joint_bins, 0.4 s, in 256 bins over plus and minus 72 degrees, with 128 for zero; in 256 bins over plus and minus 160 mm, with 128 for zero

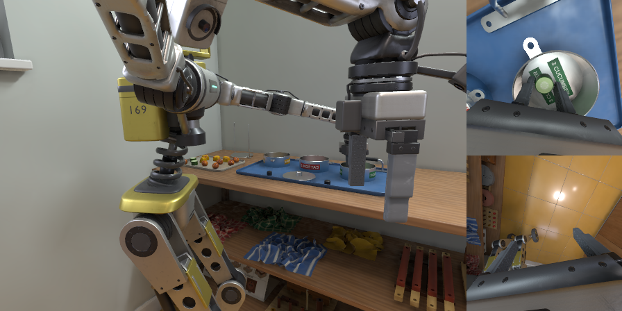R joints -16 117 8 107 112 -74 19, 376 -413 212, 0 0 -100, 0 -100 0, 110. L joints 77 31 -93 35 -92 70 29, 609 362 27, 10 4 -99, 40 -92 0, 40. Torso joints 412. Base. Camera 239 -756 332, -10 97 -20, 99 10 -4

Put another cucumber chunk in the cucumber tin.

128 128 128 128 128 128 128 255 140 142 128 152 126 140 137 92 128 128 128 128
